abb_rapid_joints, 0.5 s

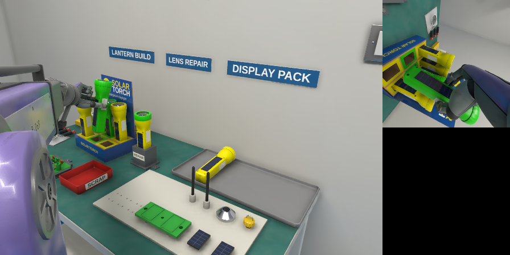R joints -60 82 164 -66 -27 -4, 557 647 204, 92 -9 -38, 9 100 -1, 35, tips 15 21 122, 24 70 123, 7 71 122, -8 29 64, -17 31 56. Torso joints 689. Base. Camera 83 -202 490, 70 61 -37, 67 -75 2
MoveAbsJ [-60.0,81.8,163.8,-66.1,-27.3,-4.3], vmax, fine, tool0;
g_MoveTo 34.7;
Set_thumb [15.2,20.9,121.9];
Set_index [23.6,70.3,123.1];
Set_middle [6.7,70.8,122.4];
Set_ring [-7.6,28.7,63.7];
Set_little [-17.0,31.2,56.2];
Set_torso [689.5];
Set_base [0.0,0.0,0.0];

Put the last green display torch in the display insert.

MoveAbsJ [-62.0,75.9,200.8,-102.0,-24.8,23.4], vmax, fine, tool0;
g_MoveTo 20.0;
Set_thumb [18.1,49.9,111.7];
Set_index [21.5,51.9,118.0];
Set_middle [5.9,56.4,117.5];
Set_ring [-7.8,28.5,63.1];
Set_little [-16.3,30.9,57.7];
